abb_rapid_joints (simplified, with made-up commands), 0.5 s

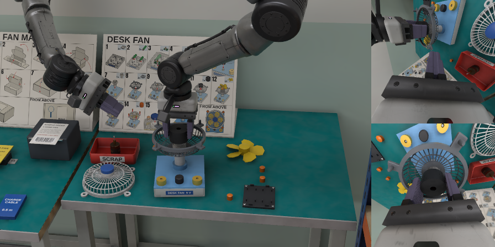R joints 41 25 -126 100 23 -58 -114, 164 -122 145, 0 0 -100, -72 69 0, 49. L joints -3 29 -99 94 -75 -46 4, 57 5 190, 55 -63 -54, -36 41 -84, 0. Torso joints 731. Base. Camera -536 -1153 873, 50 71 -49, 81 -59 -3
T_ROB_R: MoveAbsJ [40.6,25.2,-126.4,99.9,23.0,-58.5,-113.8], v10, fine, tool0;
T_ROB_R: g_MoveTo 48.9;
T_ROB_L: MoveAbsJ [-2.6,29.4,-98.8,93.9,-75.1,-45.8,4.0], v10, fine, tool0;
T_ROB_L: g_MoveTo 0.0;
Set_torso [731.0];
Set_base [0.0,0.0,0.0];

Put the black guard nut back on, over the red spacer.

T_ROB_R: MoveAbsJ [34.2,26.9,-118.8,95.8,21.5,-58.4,-100.0], v80, fine, tool0;
T_ROB_R: g_MoveTo 39.6;
Set_base [-0.2,0.1,0.0];
